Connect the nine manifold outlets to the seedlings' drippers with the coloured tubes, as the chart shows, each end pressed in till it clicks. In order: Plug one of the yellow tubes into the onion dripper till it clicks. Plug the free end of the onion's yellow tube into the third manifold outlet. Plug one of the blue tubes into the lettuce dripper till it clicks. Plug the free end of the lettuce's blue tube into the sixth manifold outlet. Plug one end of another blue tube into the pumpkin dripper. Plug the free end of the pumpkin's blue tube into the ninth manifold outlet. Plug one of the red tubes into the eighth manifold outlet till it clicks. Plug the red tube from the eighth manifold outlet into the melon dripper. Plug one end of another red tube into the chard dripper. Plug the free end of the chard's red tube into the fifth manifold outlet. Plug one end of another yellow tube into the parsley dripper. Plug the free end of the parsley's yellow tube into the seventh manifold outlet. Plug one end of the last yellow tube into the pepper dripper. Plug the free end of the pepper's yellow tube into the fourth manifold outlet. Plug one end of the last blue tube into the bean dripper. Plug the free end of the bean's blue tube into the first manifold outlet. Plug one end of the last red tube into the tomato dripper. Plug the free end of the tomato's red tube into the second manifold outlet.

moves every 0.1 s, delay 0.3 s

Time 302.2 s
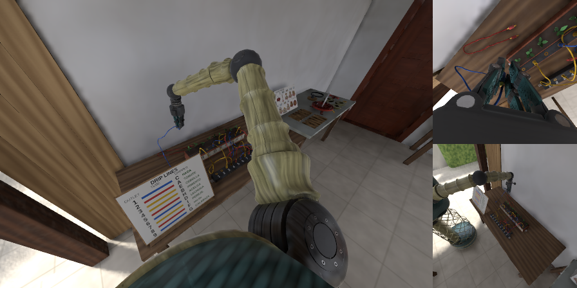C542 R442645458498600495594500467012e531538395 E455542

R550518496487497503500
R546521496490497503500
R541525496492498502500
R530528497e517520501
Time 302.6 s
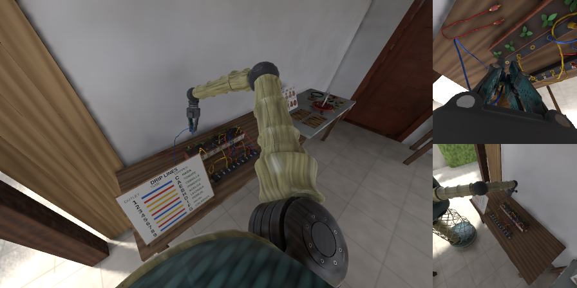C542 R464652457492596472596500472012e549548397 E455542

R519532497498499500500
R510531498
R503526499
R500518499501500499500
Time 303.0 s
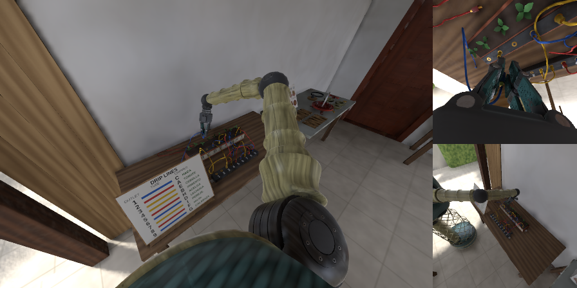C542 R481663456489591461597501475012e559557398 E455542

R500511498
R500505498
hold
hold
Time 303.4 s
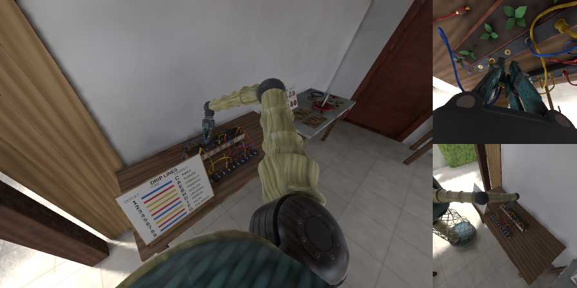C542 R484675455490591460597500476012e558563398 E455542

hold
hold
R499499499
R498499499
